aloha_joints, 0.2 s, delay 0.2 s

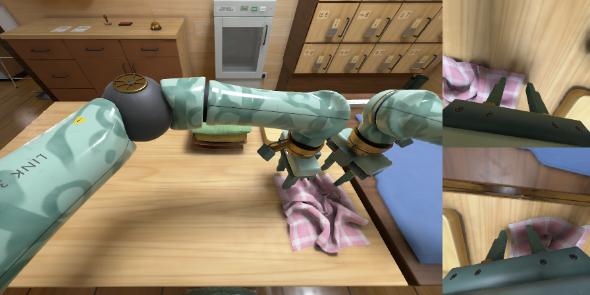R joints 99 70 -88 124 119 -105 -22, 443 -306 28, 0 2 -100, -95 -33 -1, 40. L joints 108 -18 -98 72 125 -99 33, 436 -170 29, -1 0 -100, 100 5 -1, 43. Torso joints 188. Base. Head 0 50. Camera 214 0 415, 64 0 -77, 0 -100 0
[1.883, -0.317, -1.705, 1.250, 2.187, -1.730, 0.571, 0.39, 1.734, 1.225, -1.543, 2.166, 2.080, -1.827, -0.385, 0.37, 0.188, 0.000, 0.000, 0.000, 0.001, 0.873]

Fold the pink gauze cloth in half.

[1.843, -0.320, -1.725, 1.238, 2.143, -1.704, 0.555, 0.39, 1.688, 1.219, -1.549, 2.155, 2.018, -1.781, -0.409, 0.37, 0.188, 0.000, 0.000, 0.000, 0.001, 0.872]
